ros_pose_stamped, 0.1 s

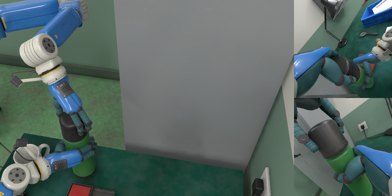R 443 -41 135, 16 94 -31, 99 -17 0, 50, tips 17 17 123, 22 82 124, 5 83 125. L 442 -64 239, -1 0 -100, -77 64 0, 63, tips 24 -7 124, 21 -86 125, 2 -85 125. Camera 659 -627 909, -1 71 -71, 100 2 0
right_pose: {position: {x: 0.4429, y: -0.0414, z: 0.1353}, orientation: {x: -0.619, y: -0.522, z: -0.450, w: 0.377}}
right_gripper: {position: 0.0501}
right_thumb: {thumb_x: 0.0169, thumb_y: 0.0173, thumb_z: 0.1230}
right_index: {index_x: 0.0219, index_y: 0.0818, index_z: 0.1240}
right_middle: {middle_x: 0.0052, middle_y: 0.0830, middle_z: 0.1250}
left_pose: {position: {x: 0.4422, y: -0.0637, z: 0.2387}, orientation: {x: 0.423, y: -0.906, z: -0.001, w: 0.002}}
left_gripper: {position: 0.0627}
left_thumb: {thumb_x: 0.0240, thumb_y: -0.0074, thumb_z: 0.1244}
left_index: {index_x: 0.0205, index_y: -0.0855, index_z: 0.1250}
left_middle: {middle_x: 0.0024, middle_y: -0.0848, middle_z: 0.1248}

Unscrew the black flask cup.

right_pose: {position: {x: 0.4440, y: -0.0430, z: 0.1359}, orientation: {x: -0.622, y: -0.519, z: -0.451, w: 0.374}}
right_gripper: {position: 0.0353}
right_thumb: {thumb_x: 0.0232, thumb_y: 0.0670, thumb_z: 0.1021}
right_index: {index_x: 0.0206, index_y: 0.0526, index_z: 0.1190}
right_middle: {middle_x: 0.0049, middle_y: 0.0614, middle_z: 0.1190}
left_pose: {position: {x: 0.4412, y: -0.0644, z: 0.2394}, orientation: {x: 0.643, y: -0.766, z: -0.001, w: 0.003}}
left_gripper: {position: 0.0480}
left_thumb: {thumb_x: 0.0256, thumb_y: -0.0621, thumb_z: 0.1055}
left_index: {index_x: 0.0201, index_y: -0.0483, index_z: 0.1163}
left_middle: {middle_x: 0.0036, middle_y: -0.0659, middle_z: 0.1209}
